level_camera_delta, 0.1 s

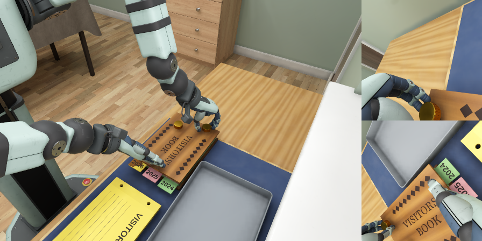R -54 450 432, 69 3 72, 23 94 -26, 25, tips 47 87 62, 22 121 81, 4 128 87, -15 121 82. L 78 525 537, -1 100 0, -93 -1 -36, 32, tips 13 -18 104, 20 -63 105, 5 -62 105, -9 -35 51. Base. Camera 595, 0 68 73, 100 -1 0

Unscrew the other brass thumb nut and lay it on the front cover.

R500503500500500501503t500500500i500501499m496506492r500500500 L502500501499551499501t500501500i500500500m501500500r500501503 B500500500
